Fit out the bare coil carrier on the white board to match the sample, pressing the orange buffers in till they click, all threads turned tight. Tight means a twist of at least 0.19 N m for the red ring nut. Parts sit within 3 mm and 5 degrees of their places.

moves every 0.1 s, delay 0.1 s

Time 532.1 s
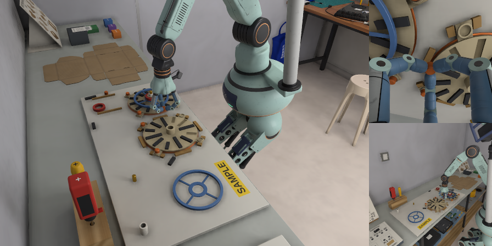C537 R481658477499600500532500405011t500486631i512506631m488506631e522528513

R529503501
R519506501
R510505501
hold
hold
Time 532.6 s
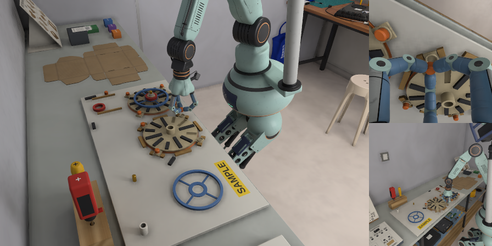C537 R495660478500600500533500405011t500486631i512506631m488506631e527525513

hold
R500506499
R500511498
R500510498499500500500
R500507499
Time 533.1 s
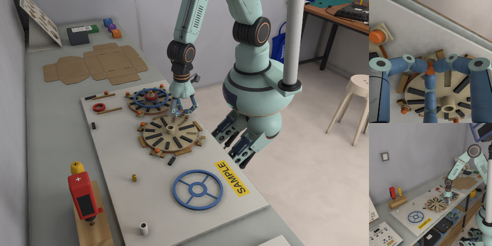C537 R495663477500600500533500405011t500486631i512506631m488506631e526526511

R500506501
R500506500
R500506500
R500508500
R500510500t500511493i484491487m516491487
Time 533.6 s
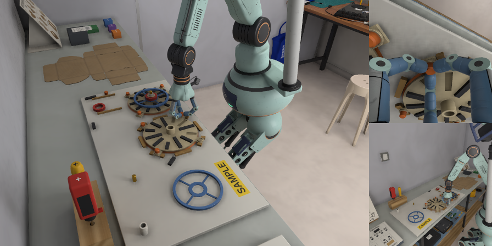C537 R495666477500600499533499405011t500486630i512506631m488506631e524528510

R500510500t500512492i482490485m518490485
R500510500t500514491i480489483m520489483
R500509500t500516489i478488481m522488481
R500505500
R500500500t500512492i482490486m517490486
R500500500t500504497i493496496m507496496
Rt500499500i501500500m499500500
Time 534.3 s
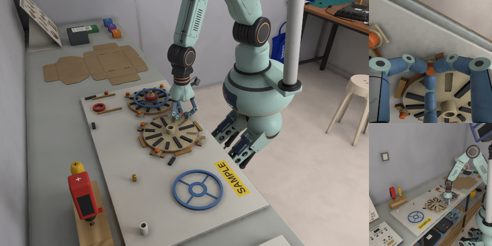C537 R495666477500600499533499405011t500486630i512506631m488506630e524528510

Rt500497500i502501500m498501500
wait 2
Rt500500499
hold
R500499500t500498500i502502500m498502500
R500496500t500498500
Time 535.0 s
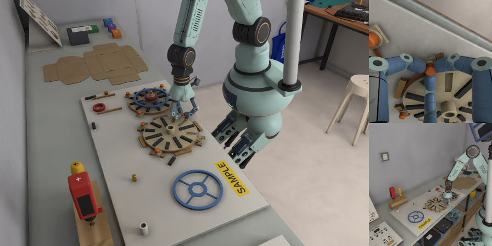C537 R495666477500600499532499405016t500483629i514507631m486507630e524528510

R500493500t500498501i503502500m497502500
R500494500t500497502i503502501m497502501
hold
Rt500497502i502501502m498501502
Rm498501501
R500499500500501500500t500498501i502501501m498501501
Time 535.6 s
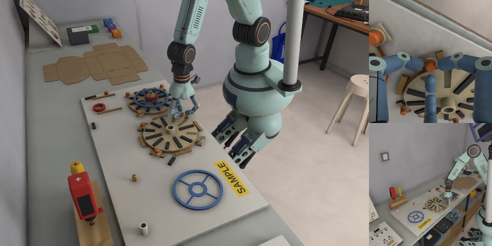C537 R495664477500600499532499405025t500479632i518510632m483510631e525526511

R498491500500506500500
R493483499500513500500
R482481497500519500500
R469482495500523500500
R455488492500525499500
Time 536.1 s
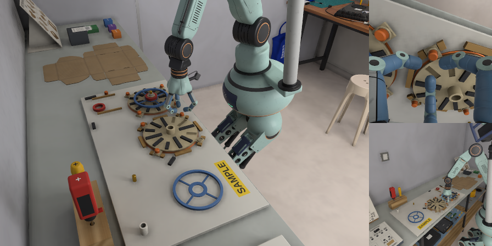C537 R492658476500600499515499401029t500477633i519511633m481511632e527525514

R445494490500526499500
R441498489501526500500
R439499489501526501500
R439500489500525501500
R440501490499525501500
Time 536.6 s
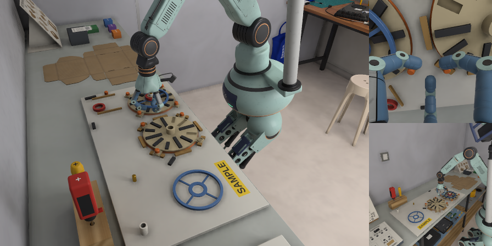C537 R460654471501600500463501407029t500477633i520511633m481511632e512537509

R439501489500526501500
R440500489500525501500
R444500490500525501500
R448501491500525501500
R455501492499525501500
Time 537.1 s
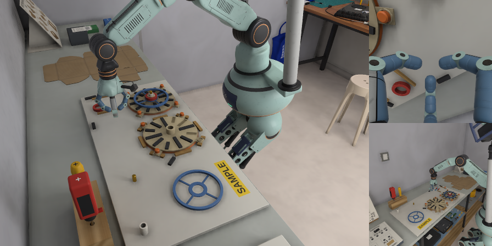C537 R430654466501600500427501431029t500477633i520511633m481511632e498554505

R462500493499524501500
R471500494500519501500
R479501496500513501500
R489500498500506501500
R496500499
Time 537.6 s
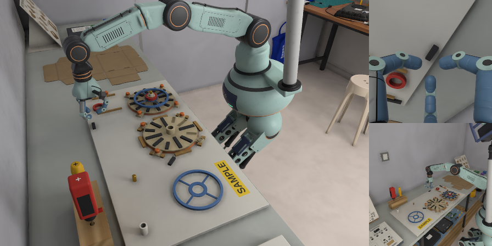C537 R412654463500600500407501464029t500477633i520511633m481511632e488576502

hold
hold
R500507500
R500515500
R499521500
